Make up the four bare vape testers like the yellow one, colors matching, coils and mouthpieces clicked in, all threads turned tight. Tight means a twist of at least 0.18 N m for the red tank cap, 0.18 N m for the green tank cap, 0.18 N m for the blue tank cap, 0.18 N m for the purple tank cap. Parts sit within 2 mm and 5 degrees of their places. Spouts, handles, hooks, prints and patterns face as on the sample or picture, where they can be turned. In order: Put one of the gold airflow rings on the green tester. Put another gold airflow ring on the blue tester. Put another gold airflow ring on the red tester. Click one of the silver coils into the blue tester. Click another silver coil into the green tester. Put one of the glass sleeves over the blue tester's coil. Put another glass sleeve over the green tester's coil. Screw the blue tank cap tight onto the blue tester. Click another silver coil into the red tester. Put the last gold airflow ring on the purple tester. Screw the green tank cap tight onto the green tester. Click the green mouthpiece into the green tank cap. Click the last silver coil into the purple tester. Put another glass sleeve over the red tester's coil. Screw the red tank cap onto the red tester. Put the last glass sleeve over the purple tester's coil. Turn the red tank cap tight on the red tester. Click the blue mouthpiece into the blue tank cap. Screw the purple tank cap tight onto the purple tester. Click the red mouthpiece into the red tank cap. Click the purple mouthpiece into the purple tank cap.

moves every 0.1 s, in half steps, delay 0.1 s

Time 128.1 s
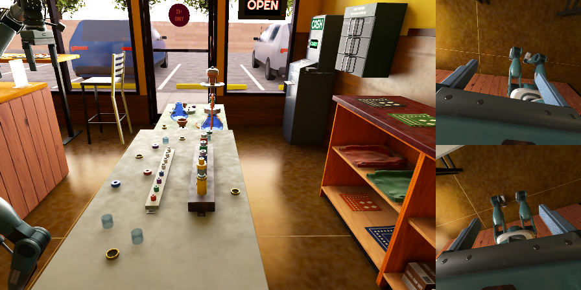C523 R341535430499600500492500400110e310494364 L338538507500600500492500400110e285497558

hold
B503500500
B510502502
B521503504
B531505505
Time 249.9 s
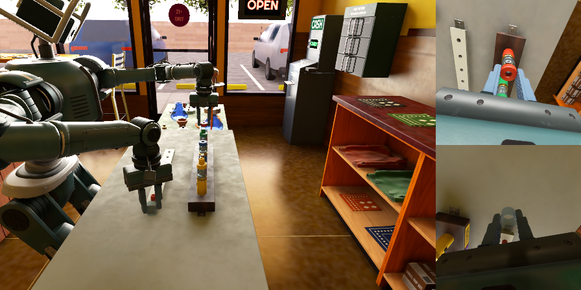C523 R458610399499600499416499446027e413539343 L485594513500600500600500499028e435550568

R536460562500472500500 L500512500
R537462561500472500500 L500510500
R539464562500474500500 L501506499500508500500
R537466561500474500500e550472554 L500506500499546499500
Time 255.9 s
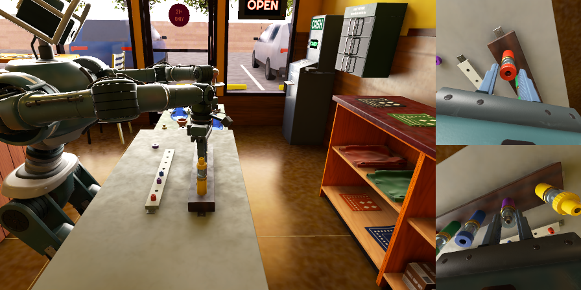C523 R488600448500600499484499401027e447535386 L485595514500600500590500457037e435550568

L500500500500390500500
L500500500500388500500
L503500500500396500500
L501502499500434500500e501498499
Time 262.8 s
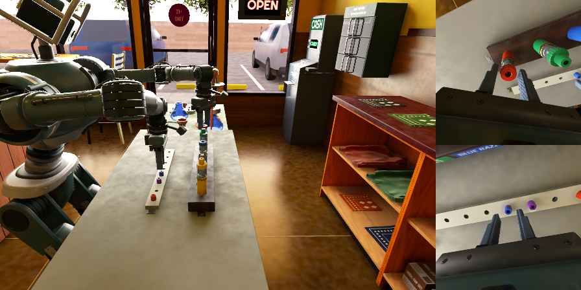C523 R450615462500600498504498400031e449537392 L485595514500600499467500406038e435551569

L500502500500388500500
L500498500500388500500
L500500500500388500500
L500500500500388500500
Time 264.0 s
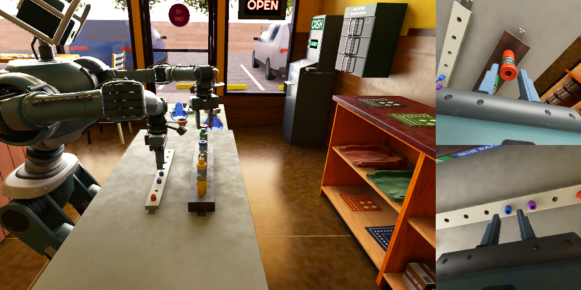C523 R450615462500600498504498400031e449537392 L485595513500600499590500544038e435550568

hold
hold
R500510500 L500500500500504500483
R500522500 L500500500500516500500
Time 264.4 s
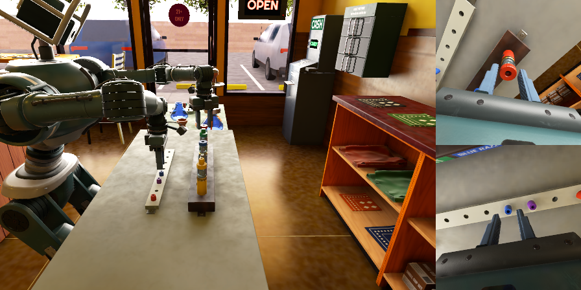C523 R450615462500600498504498400031e449538392 L485595514500600500590500544036e435550568

R500532500 L500500500500554500500
R500534500 L500500500500590500500e499496501
R500528500 L500500500500606500500
R500518500501500499469 L501500501500610500500
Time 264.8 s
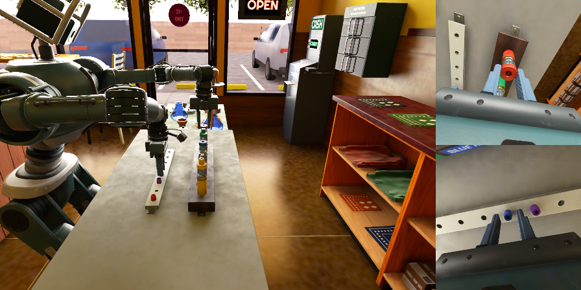C523 R450622462500600498504498400031e450541393 L485595513500600500599500489028e435550568

R500510500 L501500501500612500490
L501500501500612500500e500494503
L501500501500612500500
L503500500500612500500
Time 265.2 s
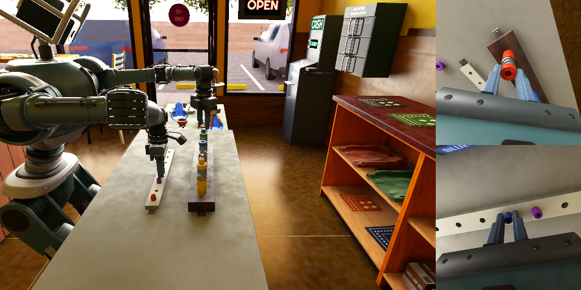C523 R450623462500600499504499400015e450542393 L485595513500600500559500419028e435550569

L503500500500612500500
L503500500500610500500
R500500500 L503500500500610500500e500494503
L503500500499612501500
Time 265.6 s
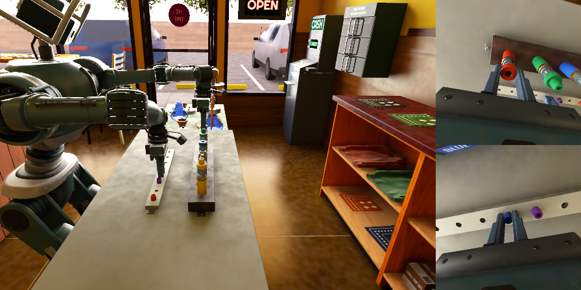C523 R450623462501600499504499400015e450542393 L485595514500600500480500402028e435550569

L501500499499612501500
L501502499499612499500
L501502499499612499500
L501502499500612500500e501498499
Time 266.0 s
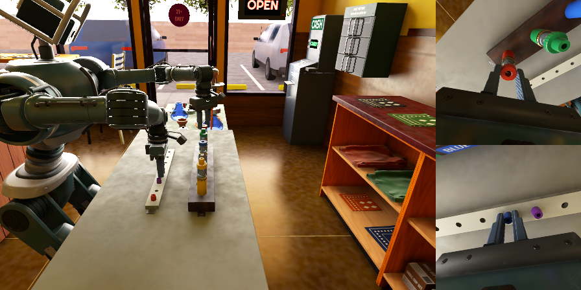C523 R450623462501600499504499400015e450542393 L485596514500600500414500449028e435551569

L501502499500612500500
L501502499500612500500
L501502499499610501500e501494501
L501502499499610501500
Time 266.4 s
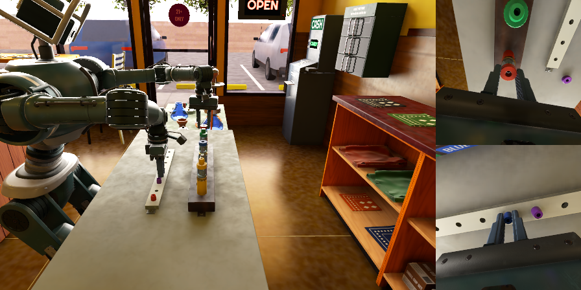C523 R450623462501600499504499400015e450542393 L485596514500600500404500530028e435550569

L501502499500612500500
L501502499500612500500
L500502497500612500500
L500502500500612500500
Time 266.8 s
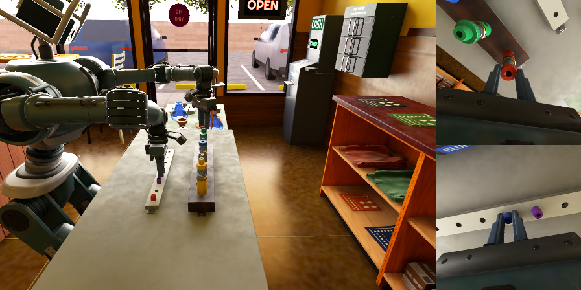C523 R450623462501600499504499400015e450542393 L485596514500600500458500591028e435550569

L500502500500612500500e501494501
L500502500500610500500
L500502500500610500500
L500502500500606500500
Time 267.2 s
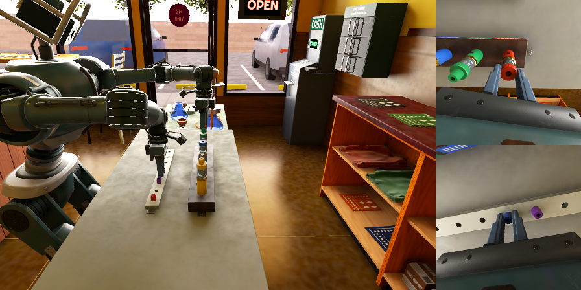C523 R450623462500600499504499400015e450542393 L485596513500600500537500593028e435550569

L500502500500568500500
L500502500500528500500
hold
hold
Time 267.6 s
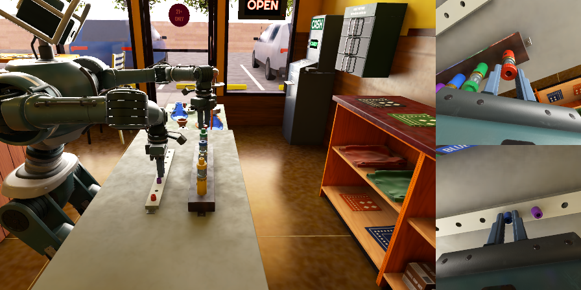C523 R450623462501600499504499400015e450542393 L485596513500600499561500579027e435550569

L500502500500508500512
hold
L500500500
hold
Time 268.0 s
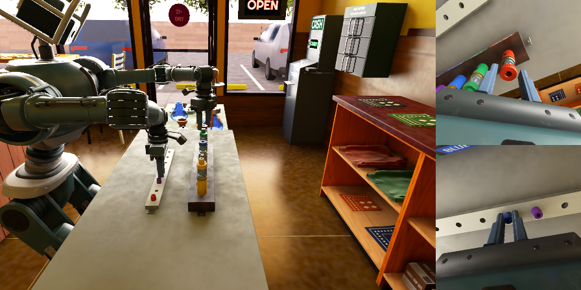C523 R450623462500600499504499400015e450542393 L485596513500600500563500577039e435550569

R500498500 L500498500500498500500
R500490500 L500492500500486500500
R500480500 L500484500500472500500
R504460502 L497474503500466500500
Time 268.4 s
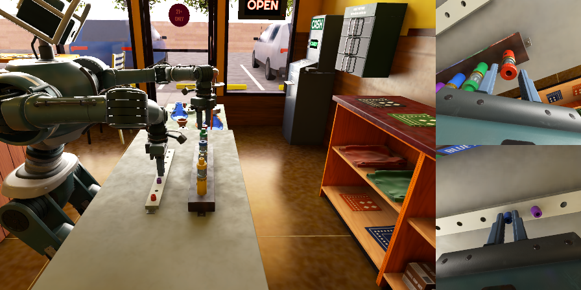C523 R450621462501600499504499400015e450541392 L485594513500600499555500584039e435550569

R511442503e496486496 L490468507500466500505e494480508
R525432507e493462498 L474478516500466500500
R538430511500502500500 L461498525500466500500
R550430516 L451516532500466500500
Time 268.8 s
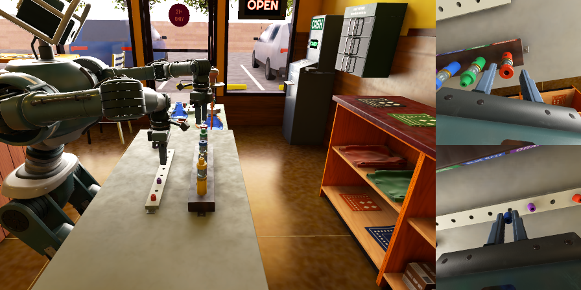C523 R456607464500600499504499400015e448534392 L480590517500600500532500595044e432548573

R557438518 L445528535500466500500
R563444518 L442536534500466503500
R567448520 L442540534500466503500
R571452521 L445542535500466500500
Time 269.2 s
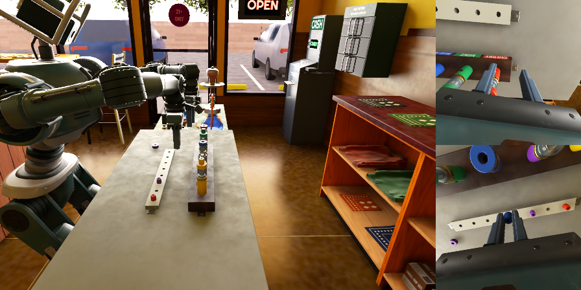C523 R469594467500600499504499400015e448530396 L468597524500600499506501600044e422551583

R574456521500502500500 L445544535500466500500
R577462522 L445544535500466500500
R577468522 L446544533500466500500
R578474523 L446546533500466500500
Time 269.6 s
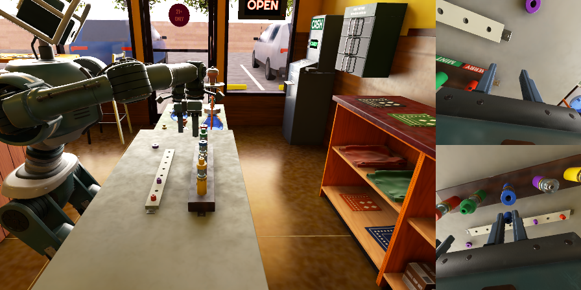C523 R485585472499600500503500400015e449530407 L456607532501600500480501598044e410555591

R578480523 L448546532500466503500
R571496521 L455540528500466503500
R559512517500502497500 L464532523500466500500
R538520509 L475524515500466500500
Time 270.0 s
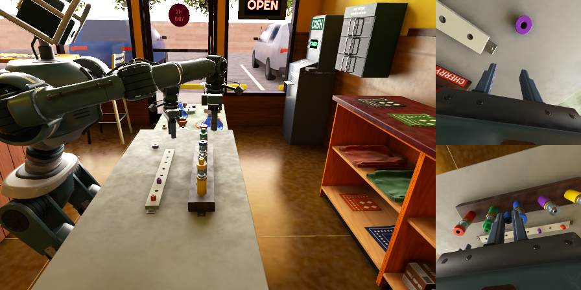C523 R500584476499600500502500400015e449533422 L446616538500600499455501590044e399556596

R517520504 L486514508500468500500
R506514500 L493506504500480500500
hold
hold
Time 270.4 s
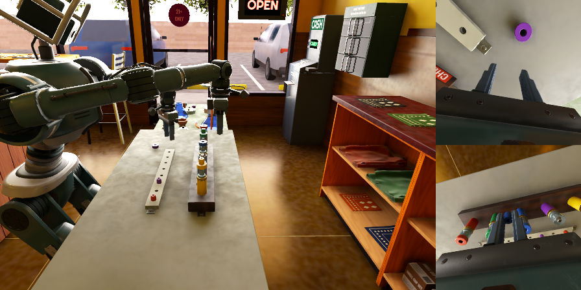C523 R502587477500600500502500400015e449535424 L444618539500600499442501582044e397556597

hold
B496498500
B484493500
R499498499 B471487501
B464483501
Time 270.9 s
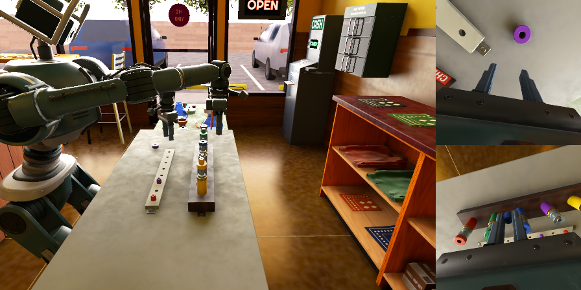C523 R498587475499600499502499400015e443535421 L440618537500600499442500582044e390556594

B467485501
B479490500
hold
hold
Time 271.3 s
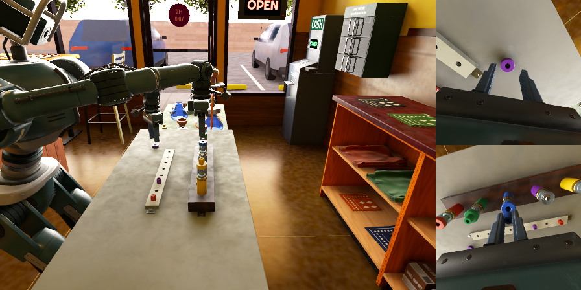C523 R486586469500600500502500400015e434535416 L427617531500600499442501582044e380556589

hold
hold
hold
hold
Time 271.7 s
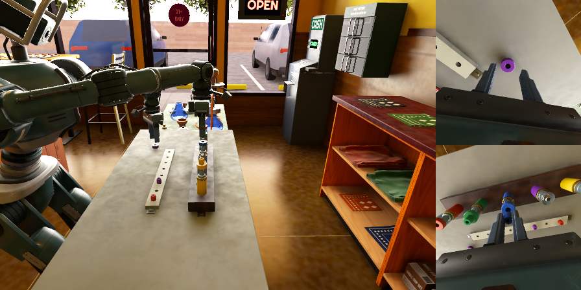C523 R487587469500600500502500400015e434535416 L428617531500600499442501582044e381556590

hold
R503506500 L501510499
R503514500 L504520499
R503518500 L503530500
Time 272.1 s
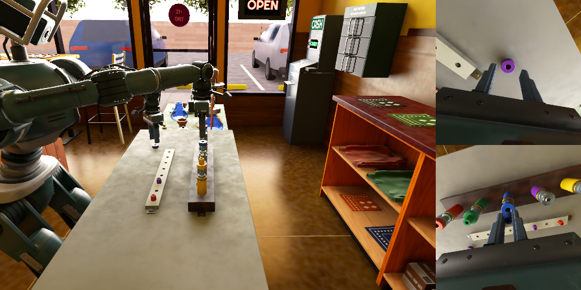C523 R487588469500600500502500400015e434536416 L429620531500600499442500582044e382557589

R501516501 L501534499
R500516500 L500528500
R500520500 L500518500500500500477
R500522500 L500508500
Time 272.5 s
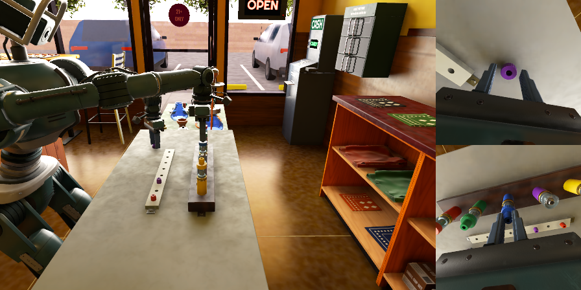C523 R487592469500600500502500400015e435537416 L429625531500600499442500582038e382559589

R500528500
R500532500
R500542500
R500546500
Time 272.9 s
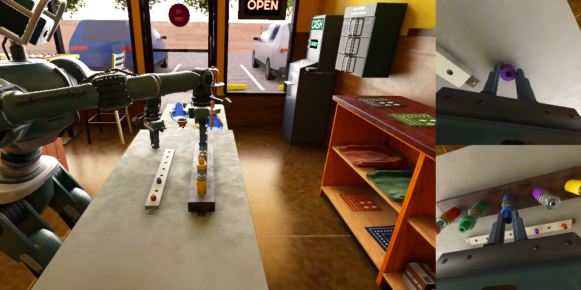C523 R487592469501600500502500400015e435538416 L428625531500600499442501582029e382559589

L503502500500500500490
R500538500
R500526500
R500516500
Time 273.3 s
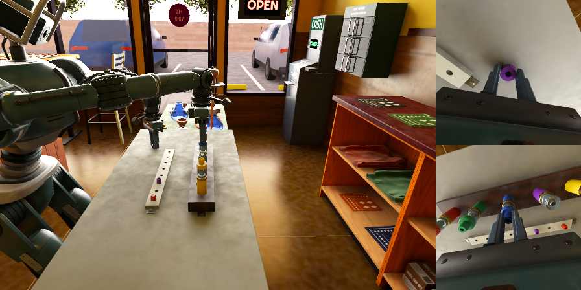C523 R487592469501600500502500400015e435538416 L428626531500600499442501582028e382559589

R500506500
R500502500
hold
hold
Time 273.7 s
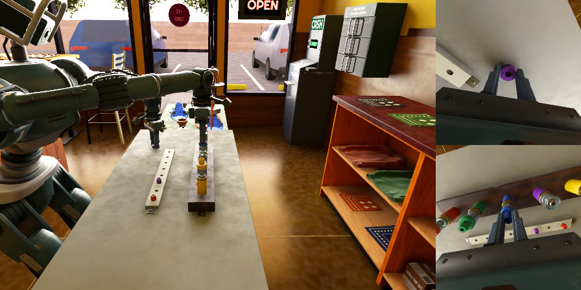C523 R487592469500600500502500400015e435538416 L429626531500600499442501582028e382559589

hold
hold
R500502500500500500511
hold
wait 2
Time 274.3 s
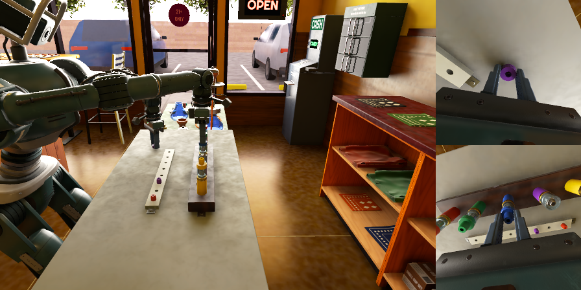C523 R487593469500600500502500400026e435538416 L429626531500600499442501582028e382559589

R500494500 L501496499500492500500
R500480500 L502488496500480500500
R495470488 L505476482500472500500
R486466467 L509466459500470500500
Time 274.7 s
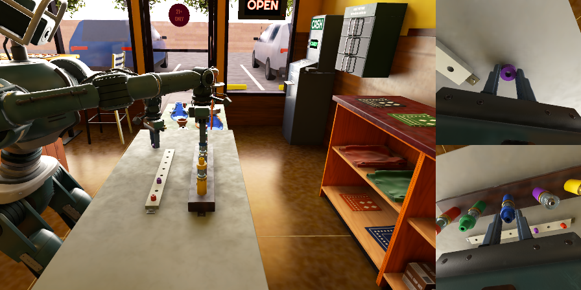C523 R487590469500600500502500400026e435536415 L429624530500600499435500576028e383559588

R477470440 L515460440500470500500
R469478417 L523458427500470500500
R464486405 L530458423500470500500
R462490402 L533462423501470501500e581498447
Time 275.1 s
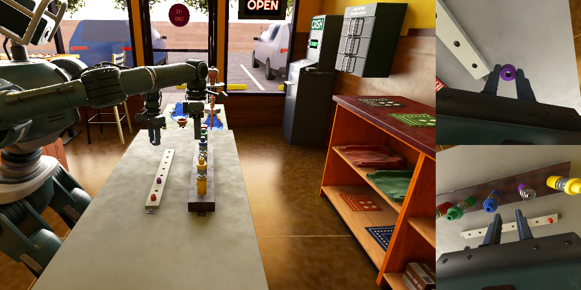C523 R481584455501600500502500400026e434531393 L433615517500600500419501559028e398560581

R460492401 L536464424500470500500e577490442
R460492401 L540466425500470500500
R462494399e461490405 L543466425500468500500
R462494399 L547468427499468499500
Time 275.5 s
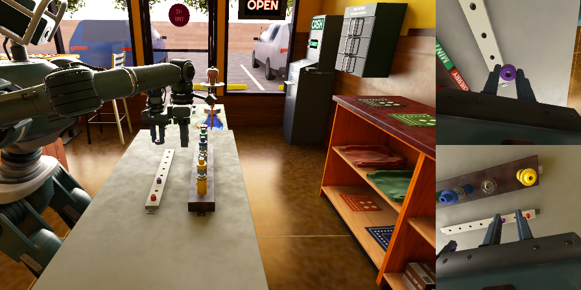C523 R473582434501600500502500400026e427529371 L441607501500600500408500539028e414558567

R460494401 L548470428499470499500
R460496401 L550470430500470500500
R462496402 L552470430500470500500
R462498402 L555472430499470499500
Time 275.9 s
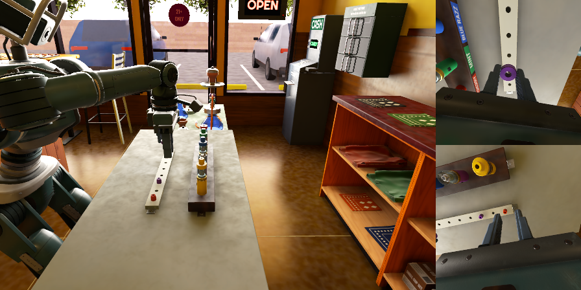C523 R464581412501600500502500400026e415531352 L452600485499600500401499516028e425556551

R462498402 L557474432499470499500
R463498401 L558474433499470499500
R462500399e426514443 L561474436499470499500
R462500402500500503500 L562478437500470500500
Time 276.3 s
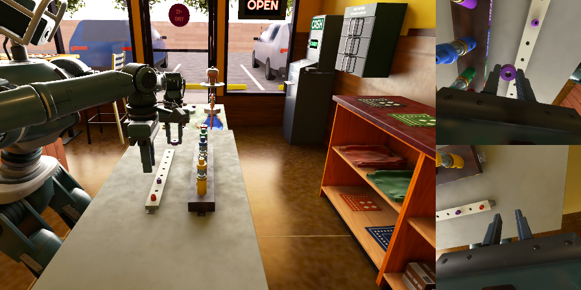C523 R455581391500600500502500400026e400534337 L464595470499600499400499494028e432552534

R460502404 L563480439501470499500
R462504402499500501500 L566480439500470497500
R463506404 L565484443500470497500
R464508411 L562488449499470499500
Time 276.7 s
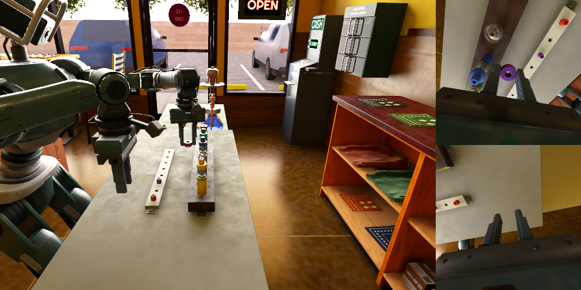C523 R447582369499600500502500400026e383541329 L478590457499600500404499471028e433547513

R472510428 L550496462499470499500
R482512454 L533502477500470497500
R492510477 L519504491500476497500
R498506491 L509502498500488500500
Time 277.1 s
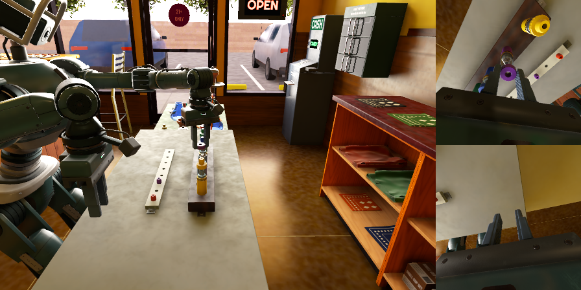C523 R441584356499600501502501400026e375545326 L487590449500600499413500450028e431545499

hold
hold
hold
hold
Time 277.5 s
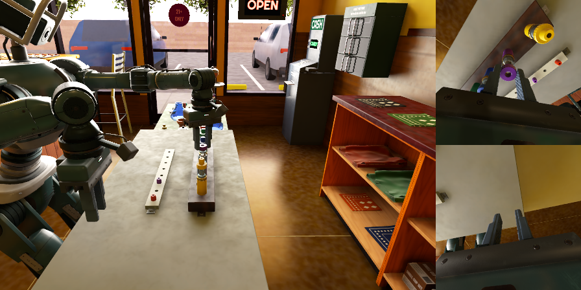C523 R441584356499600500502500400026e374545326 L487590449500600499415499448028e431545498

hold
hold
R501498501
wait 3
L500500500500458500500
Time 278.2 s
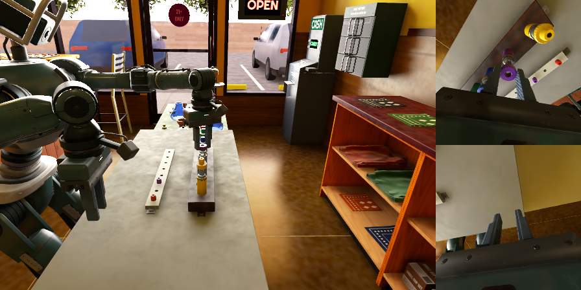C523 R441584356499600500502500400026e375545326 L487590449500600499415499448028e431545498

L500500500500414500500e500496503
L500502500500398500500
L500500500500398500500
L500500500500398500500
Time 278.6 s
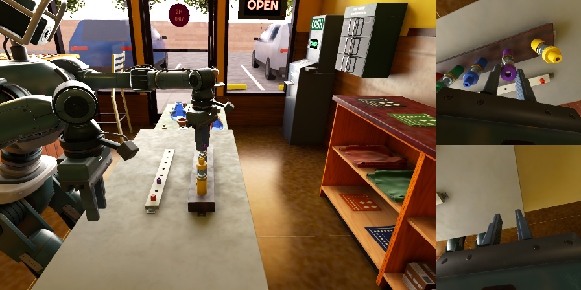C523 R441584356499600500502500400026e375545326 L487590449500600499468499405028e431545498

L500500500500396500500
L499500499500396500500e501496499
L500500500500398500500
L500500500500398500500
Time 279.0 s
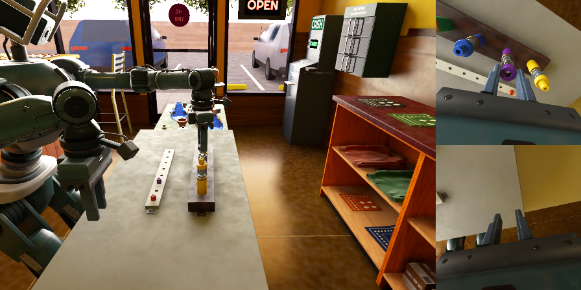C523 R441584356499600500502500400026e375545326 L487590449500600499543499410028e431545498

L500500500500396500500
L500500500500396500500
L500500500500398500500
L500500500500398500500e500494500
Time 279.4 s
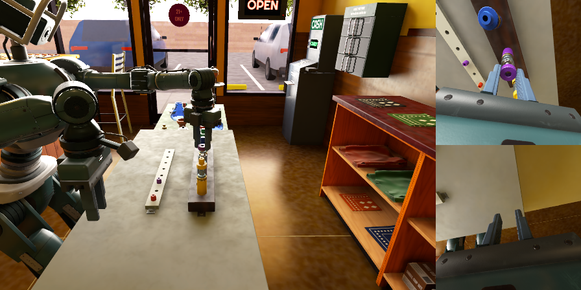C523 R441584356499600500502500400026e375545326 L487590449500600500594500465028e431546498

L500502500500404500500
L500506500500440500500
R500500500 L499514501500478500500
L499518501
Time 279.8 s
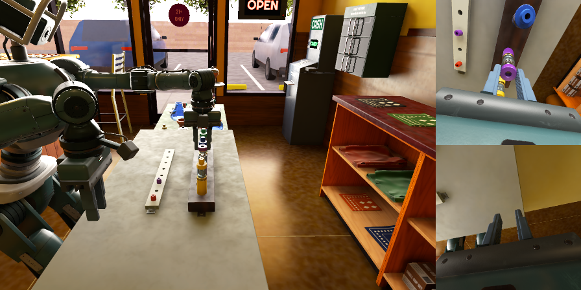C523 R441584356499600500502500400026e375545326 L487591449500600500599500511028e431546498

L499518501
L500514500
L500512500
L500510500
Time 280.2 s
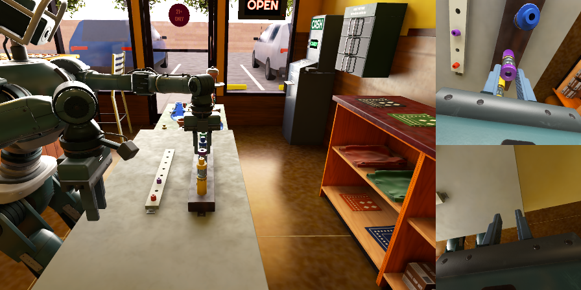C523 R441584356499600500502500400026e375545326 L487595449500600500599500511028e432548499

L500508500500506500500
L500508500500546500500
L500508500500588500500
L500508500500608500500
